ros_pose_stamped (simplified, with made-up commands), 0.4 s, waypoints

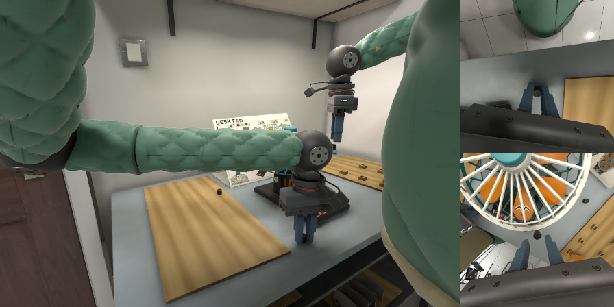R 596 -229 1008, 0 0 -100, 86 -51 0, 31. L 442 -25 814, 0 0 -100, 14 99 0, 15. Base. Camera 66 250 1139, 93 -26 -26, -28 -96 -3
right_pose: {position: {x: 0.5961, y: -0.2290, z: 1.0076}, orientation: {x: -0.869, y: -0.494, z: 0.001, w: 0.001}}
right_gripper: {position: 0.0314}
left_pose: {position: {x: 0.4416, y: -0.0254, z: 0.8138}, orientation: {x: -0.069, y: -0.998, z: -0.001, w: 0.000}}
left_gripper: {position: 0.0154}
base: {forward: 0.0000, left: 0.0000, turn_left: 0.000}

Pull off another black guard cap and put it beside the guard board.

right_pose: {position: {x: 0.5963, y: -0.2297, z: 1.0072}, orientation: {x: -0.869, y: -0.495, z: 0.001, w: 0.001}}
left_pose: {position: {x: 0.4414, y: -0.0255, z: 0.8130}, orientation: {x: -0.069, y: -0.998, z: -0.001, w: 0.001}}
left_gripper: {position: 0.0308}
base: {forward: 0.0001, left: 0.0004, turn_left: 0.000}
